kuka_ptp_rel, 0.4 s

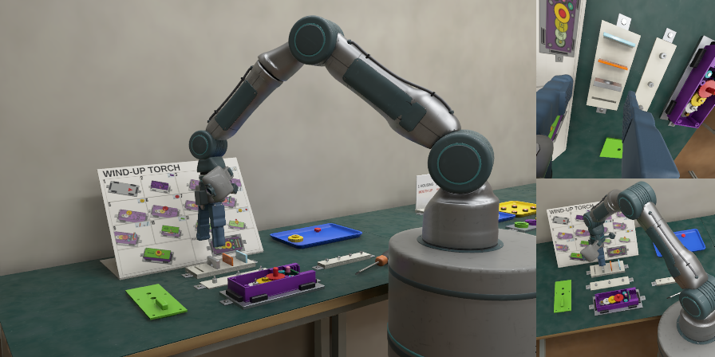R joints -25 45 90 6 52 -61, 548 267 884, -14 2 -99, -98 13 14, 75. Torso joints 181. Base. Camera -553 1026 1245, 76 -64 -15, -65 -76 -2

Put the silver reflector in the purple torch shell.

PTP_REL {A1 -0.08, A2 0.41, A3 -0.54, A4 -0.31, A5 0.17, A6 0.32}
